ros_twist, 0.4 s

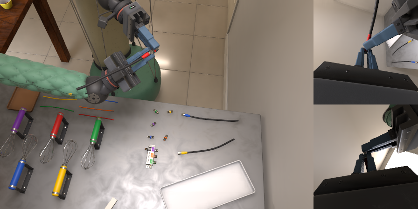R 668 -293 1211, 36 75 56, -86 3 51, 11. L 662 -266 1217, 98 -3 -21, -21 1 -98, 10. Camera 1066 -601 1814, -37 32 -87, 65 76 0

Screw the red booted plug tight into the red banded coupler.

right_twist: {linear: {x: -0.005, y: 0.000, z: 0.009}, angular: {x: 0.07, y: 1.73, z: 0.01}}
right_gripper: {position: 0.007}
left_twist: {linear: {x: 0.000, y: 0.000, z: 0.000}, angular: {x: 0.00, y: 0.00, z: 0.00}}
left_gripper: {position: 0.000}
